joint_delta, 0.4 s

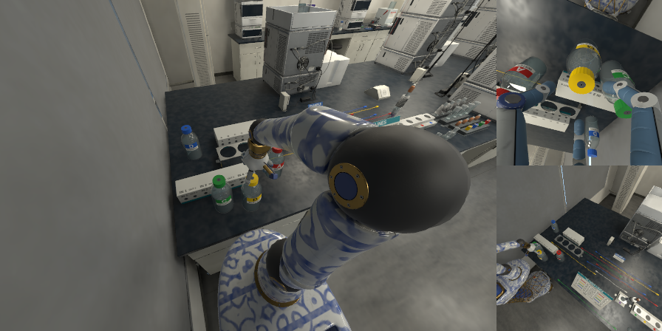R joints -33 -8 -38 131 -6 40 -80, 407 -44 276, 26 -1 -97, 19 98 4, 81, tips 0 -49 147, 42 24 147, -42 24 147. Torso joints 576. Base. Camera 12 123 797, 62 -23 -75, -35 -94 0

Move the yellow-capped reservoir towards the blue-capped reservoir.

R494571469542588400416501t500500500i500500500m500500500 B500500500
